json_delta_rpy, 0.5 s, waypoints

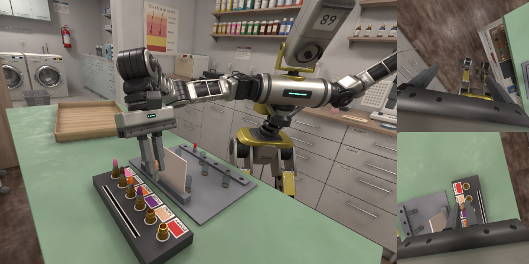R 515 -504 166, 26 22 -94, 61 -80 -2, 13. L 337 222 305, 0 0 -100, 0 -100 0, 110. Base. Camera 883 -457 398, -92 9 -37, 6 99 9

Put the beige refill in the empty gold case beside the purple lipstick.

{"right": {"position": {"x": 11.9, "y": -8.6, "z": -34.6}, "rotation": {"roll": -0.9, "pitch": -0.4, "yaw": -1.6}, "grip": 0.00}, "left": {"position": {"x": -0.1, "y": 0.0, "z": 0.0}}, "base": {"forward": 0.0, "left": 0.1, "turn_left": 0.0}}
